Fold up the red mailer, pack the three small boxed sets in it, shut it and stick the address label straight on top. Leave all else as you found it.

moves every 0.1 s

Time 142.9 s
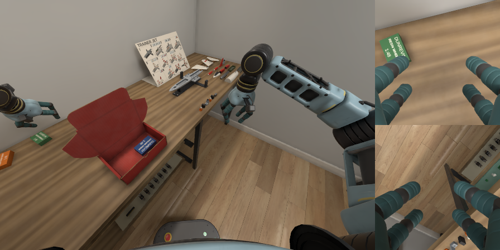C548 R547589340498600501400498500036t518474631i519526631m481526631r481474631e603555290 L347593342464582544577500564061t519538631i519461631m481461631r481539631e374556242 E496548

L436520488500476501500
L440519488500477501500e505507518
L458513491500483501500e504504517
L478506495
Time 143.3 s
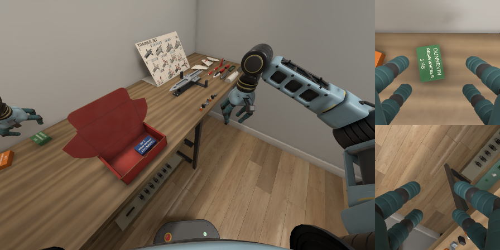C548 R547589340498600501400498500036t518474631i519526631m481526631r481474631e604555290 L327600338454583533558500581061t519538631i519461631m481461631r481539631e375558247 E496548

hold
hold
L501499499
hold
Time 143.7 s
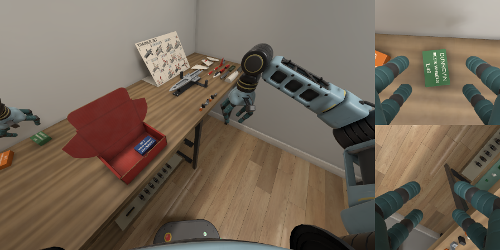C548 R547589340498600501400498500036t518474631i519526631m481526631r481474631e603555290 L325600338453582532556500583061t519538631i519461631m481461631r481539631e375558247 E496548

L499511500500497500500t500504500i500497500m500497500r500503500
L495532502500492500500
L490550505500490500500
L482558509500491501500
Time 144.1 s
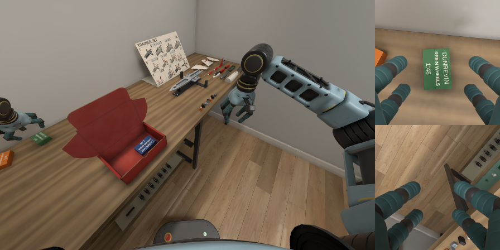C548 R547589340498600501400498500036t518474631i519526631m481526631r481474631e603555291 L323608339451582529550500586067t519542631i519459631m481459631r481541631e377561251 E496548

L480551510500494501500
L484536508
L491520504
L496508501
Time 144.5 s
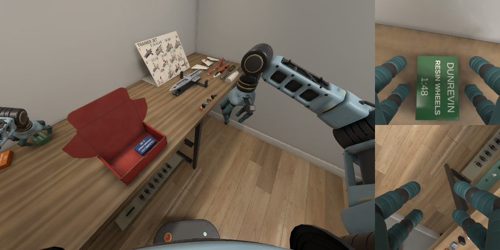C548 R547589340498600501400498500036t518474631i519526631m481526631r481474631e604555290 L317623342449582526546500589068t519542631i519459631m481458631r481541631e382567260 E496548

hold
hold
hold
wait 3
L502498498
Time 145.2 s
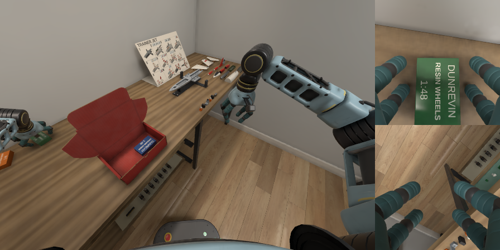C548 R547589340498600501400498500036t518474631i519526631m481526631r481474631e603555290 L316624342449582526546500589068t519542631i519459631m481458631r481541631e382567262 E496548

hold
hold
hold
Lt500495500i500506500m500506500r500495500
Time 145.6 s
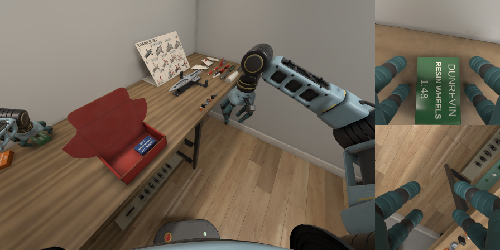C548 R547589340498600501400498500036t518474631i519526631m481526631r481474631e603555290 L316623342449582526546500589067t519542631i519459631m481458631r481541631e382567261 E496548

Lt500489500i500512500m500512500r500489500
Lt500489500m500512500r500489500
Lt500496500i500502500m500503500r500497500
Lt500495499i500508499m500508499r500492499
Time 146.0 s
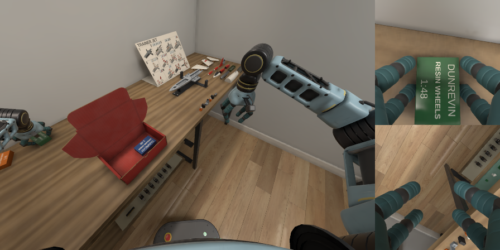C548 R547589340498600501400498500036t518474631i519526631m481526631r481474631e603555290 L316623342449582526546500589048t519532631i519468631m481468631r481533632e382567261 E496548

Lt500490498i500516497m500516497r500484497
Lt500484496i500524493m500524493r500475493
Li500520494m500524493r500476493
Lt500504502i500492502m500503500r500497500
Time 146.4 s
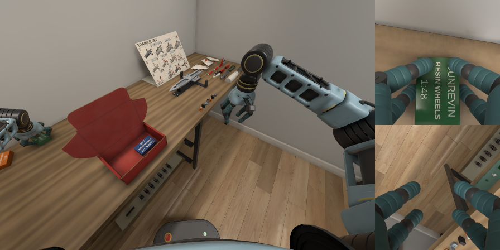C548 R547589340498600501400498500036t518474631i519526631m481526631r481474631e603555290 L316623342449582526546500589013t519518628i519489626m481470631r481530631e382567261 E496548

Lt500509503r500496500
hold
Lm500505500r500494500
Lr500493499
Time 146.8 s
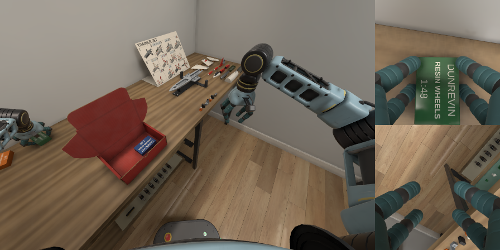C548 R547589340498600501400498500036t518474631i519526631m481526631r481474631e603555290 L316623342449582526546500589038t519527631i519473631m481469632r481531632e382567261 E496548

Lm500507499
Lr500492499
L501495499m500508499r500491499
L501489499m500508499r500491498
L503479498m500509499r500490498
L507468496m500510498r500490498
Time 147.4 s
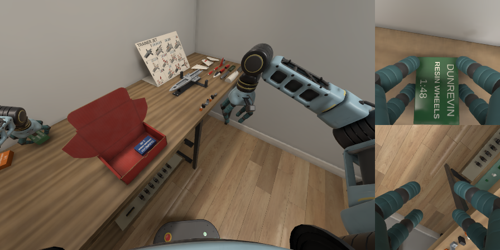C548 R547589340498600501400498500036t518474631i519526631m481526631r481474631e604555290 L317620342449582526546500589038t519527631i519473631m481469632r481530632e382566260 E496548

L510459494m500511498r500490498
L512454493r500489498
L510461494m500512498
L507475496m500513497r500488497
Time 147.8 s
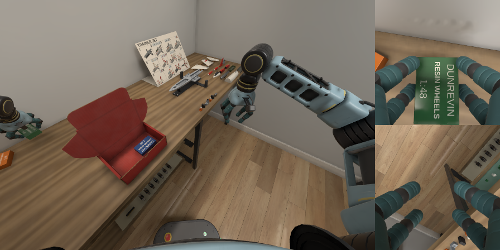C548 R547589340498600501400498500036t518474631i519526631m481526631r481474631e603555290 L320607340449582526546501589038t519527631i519473631m481469632r481530632e378562255 E496548

hold
Lm500514497r500487497
Lm500514497
Lm500515497r500486497
L504496498500501500500
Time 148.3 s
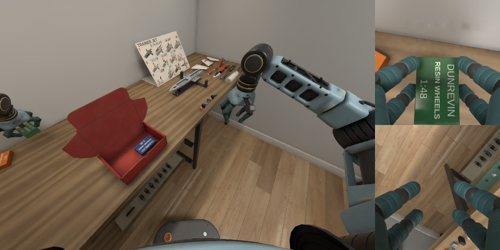C548 R547589340498600501400498500036t518474631i519526631m481526631r481474631e603555290 L320605340449582526546500589038t519527631i519473631m481469631r481530631e378561255 E496548

L516482498500505500500r500485497
L530466497501511500500m500516496
L541454497501515500500m500517496r500484496
L546449496500516500500
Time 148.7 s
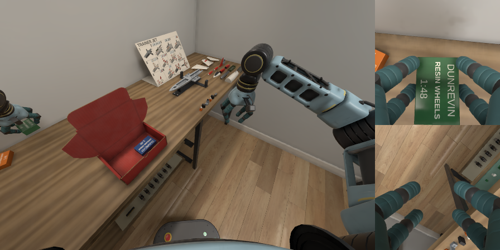C548 R547589340498600501400498500036t518474631i519526631m481526631r481474631e604555290 L328596340451582531554500584038t519527631i519473631m481470631r481530631e376558248 E496548

L547449496500517499500m500517496r500483496
L548450496499517499500m500518496e495486487
L548451496499517499500r500482496
L549451496499517500500m500519495
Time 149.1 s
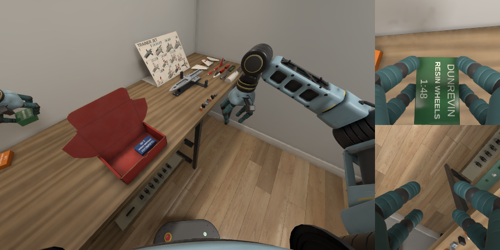C548 R547589340498600501400498500036t518474631i519526631m481526631r481474631e603555290 L344580339458582540569500572038t519527631i519473631m481470631r481530631e374554243 E496548

L550452495500517500500r500481496
L551453495500517499500m500520495
L552454495500517499500r500480495
L553455495500517499500m500521495
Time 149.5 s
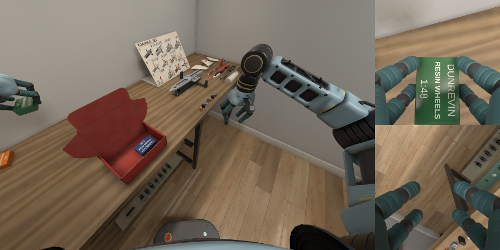C548 R547589340498600501400498500036t518474631i519526631m481526631r481474631e603555290 L360565338467582547582500558038t519527631i519473631m481470631r481530631e374552242 E496548

L554457495500518500500r500479495
L555458495499517500500m500521494
L557460494499518500500m500522494r500478494
L558462494499517499500e507491523
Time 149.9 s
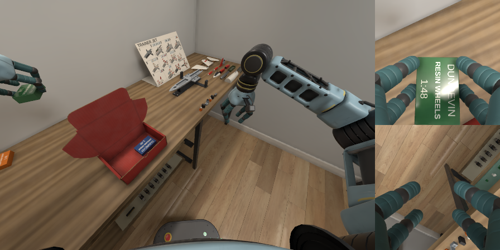C548 R547589340498600501400498500036t518474631i519526631m481526631r481474631e603555290 L378551336476582553591501541038t519527631i519473631m481470631r481530631e375550247 E496548

L560466493500517499500r500477494
L562469492500517499500m500523494
L564474491500518500500r500476494
L565479491500518500500r500476493
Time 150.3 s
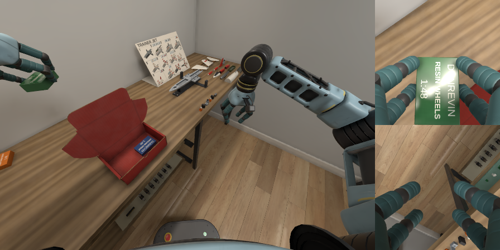C548 R547590340498600501400498500036t518474631i519526631m481526631r481474631e603555290 L399540334487582556598500522038t519527631i519473631m481470631r481530631e378547255 E496548

L566486490500518500500m500524493e511492523
L567493489500517499500r500475493e510489518
L566502488500517499500m500525493e508490513
L565511487499517499500e508496514
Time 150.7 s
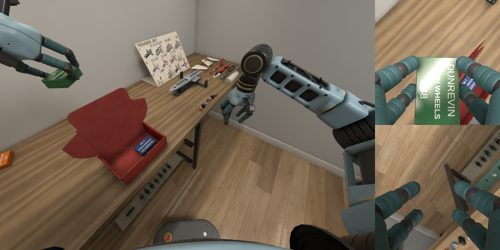C548 R547590340498600501400498500036t518474631i519526631m481526631r481474631e603555290 L421537331498582558600501503039t519527631i519473631m481470631r481530631e381544261 E496548

L562522487499518499500r500474492
L558531487499518499500m500526492
L552540487500518499500r500473492
L547546486500518499500
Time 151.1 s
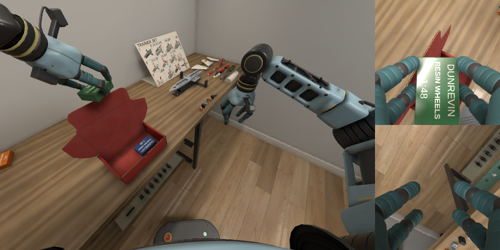C548 R547589340498600501400498500036t518474631i519526631m481526631r481474631e603555290 L440546327509582557599501483039t519527631i519473631m481470631r481530631e382546264 E496548

L542551486500518499500m500527492r500473491
L538555486499517499500r500472491
L533558487499517499500m500528491
L529557488500517499500
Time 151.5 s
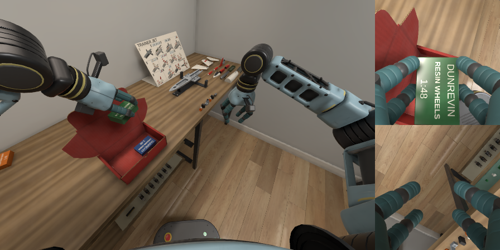C548 R547589340498600501400498500036t518474631i519526631m481526631r481474631e603555290 L454564323520582554593501465039t519527631i519473631m481470631r481530631e381553263 E496548

L520541491500512499500r500471490
L510522494500507499500m500529491
L504507497
Lr500470490
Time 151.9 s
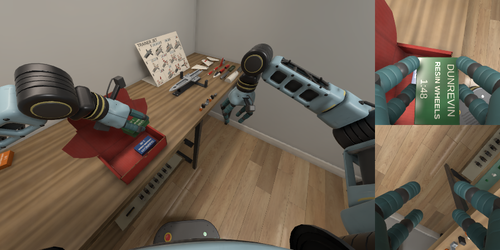C548 R547589340498600501400498500036t518474631i519526631m481526631r481474631e603555290 L459575321526582551589500455039t519527631i519473631m481470631r481530631e380557261 E496548

Lm500530490
hold
Lr500469489
Lm500531490
L499500499
Lm500531489r500468489
Lm500532489r500468488
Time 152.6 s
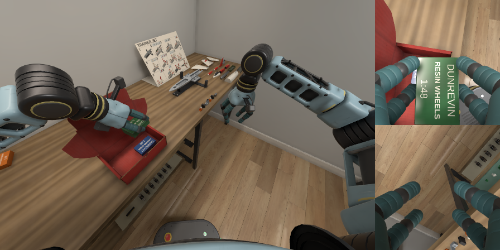C548 R547589340498600501400498500036t518474631i519526631m481526631r481474631e603555290 L459575321526582551589500455039t519527631i519473631m481470631r481530631e380557261 E496548

L499500499
Lr500467488
Lm500533488
hold
R500498499 L500498499r500466487
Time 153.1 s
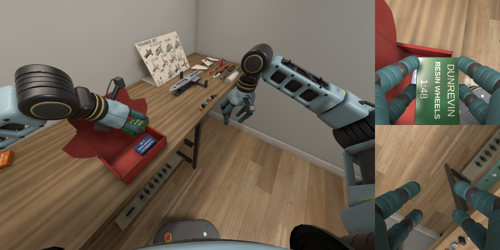C548 R547589340498600501400498500036t518474631i519526631m481526631r481474631e603555290 L458575321527582551589500454039t519527631i519473631m481470631r481530631e380557261 E496548

R500492499e499493501 L501492499e501493502
R500483499e499485501 L501483499m500534488e502486503
R500474499e499477501 L500474499m500534487e502478503
R500473498e499476501 L500472499r500465486e501477502
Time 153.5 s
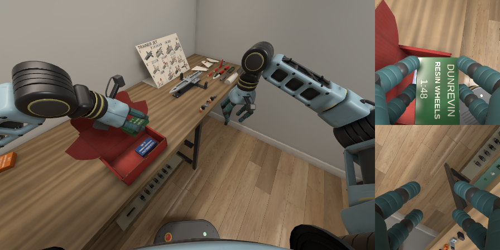C548 R547588340498600501400498500036t518474631i519526631m481526631r481474631e603555290 L458574321526582551589500455039t519527631i519473631m481471631r481530631e380558261 E496548

R500472498e499476501 L500472499m500535487e501476502
R500474499e499476501 L500474499e502476502
R500473499e499474501 L500473499r500464486e501474501
R500473499e499473501 L500473499m500535486e500473500
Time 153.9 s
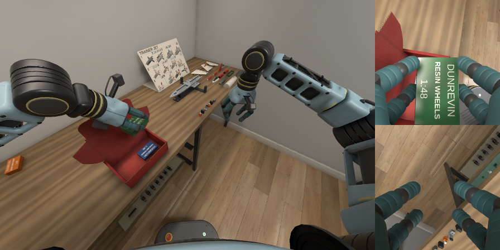C548 R547588340498600501400498500036t518474631i519526631m481526631r481474631e603556290 L458573321526582551589500455039t519527631i519473631m481471631r481530631e380558261 E496548

R500472499e499473501 L500473498m500536486r500464485e501472500
R501472499e499473501 L500472498e501473501
R501475499e500475500 L500475499r500463485e501475501
R500482499e500478500 L500482499e500478499
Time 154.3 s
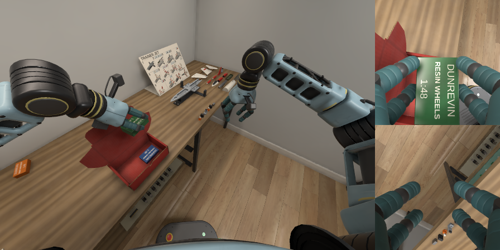C548 R547588340498600501400498500036t518474631i519526631m481526631r481474631e603555291 L458573321526582551589500455039t519527631i519473631m481471631r481529631e380558261 E496548

Lm500537485e499486498
L500496499r500462484
hold
hold
Lm500538485
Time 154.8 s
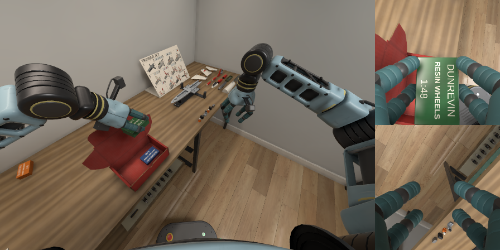C548 R547589340498600501400498500036t518474631i519526631m481526631r481474631e603555290 L458575321526582551589500455039t519527631i519473631m481471631r481529631e380557261 E496548

Lm500538484
L499507500500501501500r500461483
L496526505500503501500
L493545511500505500500m500539483
L491557514500506500500
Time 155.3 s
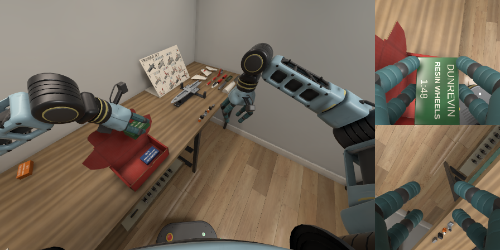C548 R547589340498600501400498500036t518474631i519526631m481526631r481474631e603555290 L457582323527582550588500452039t519527631i519473631m481471631r481529631e379559259 E496548

L489561515501507500500
L489562515501507500500r500460483
L489563515501507500500
L490563515500507500500m500540483
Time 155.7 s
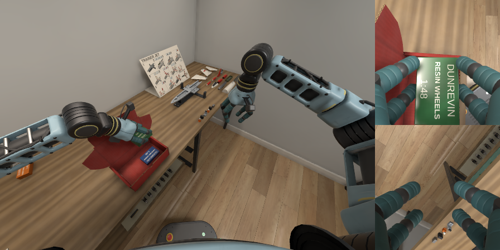C548 R547589340498600501400498500036t518474631i519526631m481526631r481474631e603555290 L454602329532582548584500445039t519527631i519473631m481471631r481529631e378565254 E496548

L491555513500506501500
L494536508
hold
R501499498
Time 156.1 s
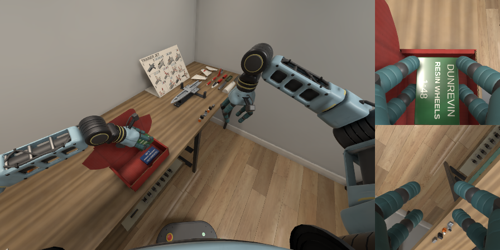C548 R547589340498600501400498500036t518474631i519526631m481526631r481474631e603555290 L452617332534582546581500441039t519527631i519473631m481471631r481529631e379569253 E496548

L500500498501500500500
hold
hold
L499520500e502503502
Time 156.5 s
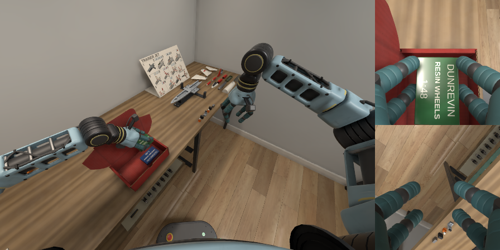C548 R547589340498600501400498500036t518474631i519526631m481526631r481474631e603555290 L452617332534582547581501441039t519527631i519473631m481471631r481529631e379569253 E496548

L498539501
L498549500
L499546499
L500540498
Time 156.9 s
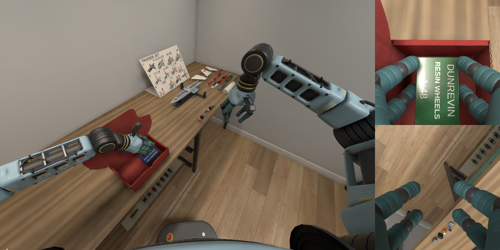C548 R547589340498600501400498500036t518474631i519526631m481526631r481474631e603555290 L451631333534582546581500441039t519527631i519473631m481471631r481529631e380572253 E496548

L500534498
L500527498
L500519499
L500510499
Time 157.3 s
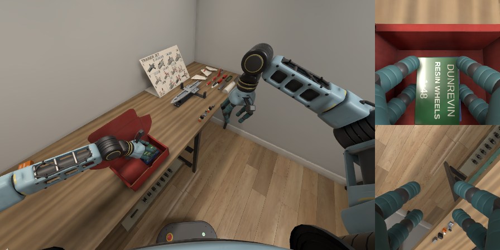C548 R547589340498600501400498500036t518474631i519526631m481526631r481474631e603555290 L451641333534582546581500441039t519527631i519473631m481471631r481529631e381576254 E496548

hold
hold
hold
Lt500506500i500493500m500534486r500466486
Lt500512500i500488500m500529489r500471489
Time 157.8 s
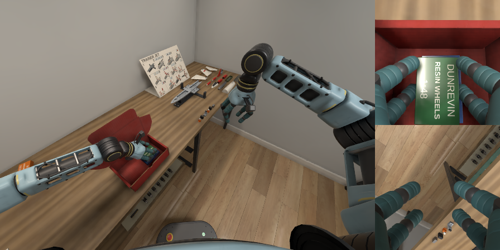C548 R547589340498600501400498500036t518474631i519526631m481526631r481474631e603555290 L451642333534582547581501441040t519528631i519472631m481471631r481529631e382577254 E496548

Lm500527490r500473490
Lm500526491r500474491
Lt500502500m500524491r500476491
Lm500523492r500477492
Lm500521493r500479493
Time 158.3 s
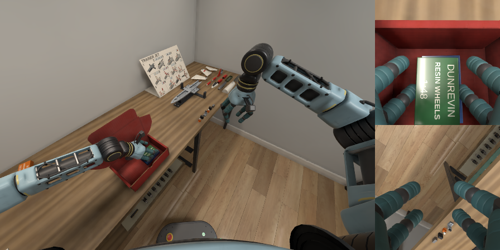C548 R547589340498600501400498500036t518474631i519526631m481526631r481474631e603555290 L451642333534582547581501441062t519539631i519461631m481470630r481530630e382577254 E496548

Lm500519494r500481494
Lm500518494r500482494
Lm500516495r500484495
Lm500515496r500485496
Lm500513497r500487497
Lm500511498r500488498
Lm500510498r500490498
Lm500508499r500491499
Lm500507499r500493499
Lm500505499r500494499
Lm500504500r500496500
Lm500502500r500497500
Lm500501500r500499500
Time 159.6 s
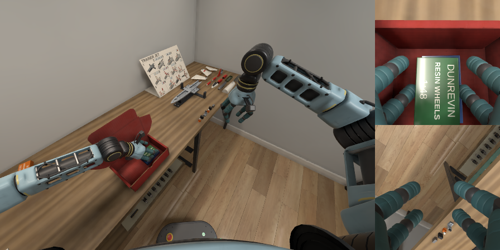C548 R547589340498600501400498500036t518474631i519526631m481526631r481474631e603555290 L451642333534582547581501441062t519539631i519461631m481468631r481531631e382577254 E496548

Lm500500501r500500501
Lm500499500r500501500
Lm500498500r500502500
Lm500497500r500503500
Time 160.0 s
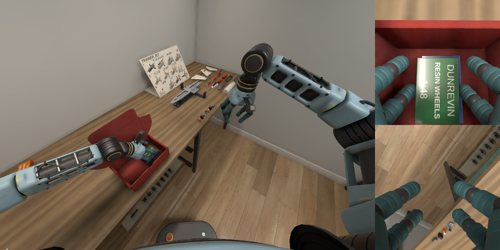C548 R547589340498600501400498500036t518474631i519526631m481526631r481474631e603555290 L451642333534582547581501441062t519539631i519461631m481467631r481533631e382577254 E496548

Lm500495500r500505500
Lm500495500r500505500
Lm500496500r500504500
Lr500503500
hold
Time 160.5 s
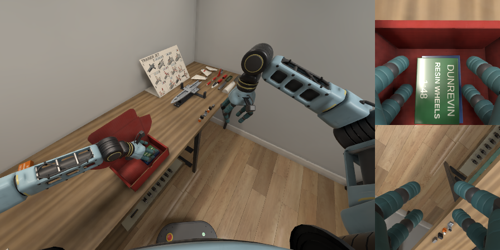C548 R547589340498600501400498500036t518474631i519526631m481526631r481474631e603555290 L451642333534582547581501441062t519539631i519461631m481462631r481539631e382577254 E496548

hold
L500484499
L500468499
L500450499
L501445499
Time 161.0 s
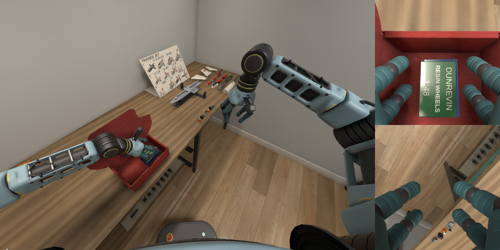C548 R547589340498600501400498500036t518474631i519526631m481526631r481474631e603555290 L451634333533582547581501441062t519539631i519461631m481462631r481539631e380574253 E496548

L501458499
L501477499
hold
hold
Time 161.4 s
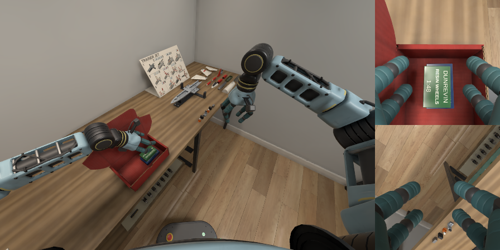C548 R547589340498600501400498500036t518474631i519526631m481526631r481474631e603555290 L451623333533582547581501441062t519539631i519461631m481461631r481539631e379571253 E496548

hold
R496481491495512500500e496490505 L502478496
R493463484490525501500e493474505 L505457492e499492501
R492447481487535502500e492461504 L506439489e496479502
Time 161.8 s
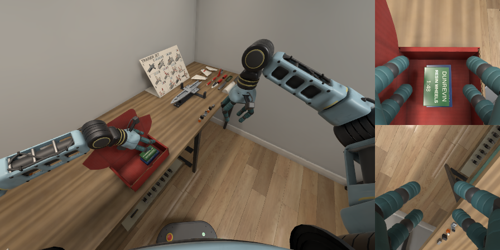C548 R546587339498600498400498506036t518474631i519526631m481526631r481474631e602552291 L452620332533582547581501441062t519539631i519461631m481461631r481539631e379569252 E496548

R493441482486538504500e493454500 L507436487
R498438487485538505500e495454495 L508434487
R502438492486538507500e496459493 L508434487
R507438498487538509500e496468494 L509434487
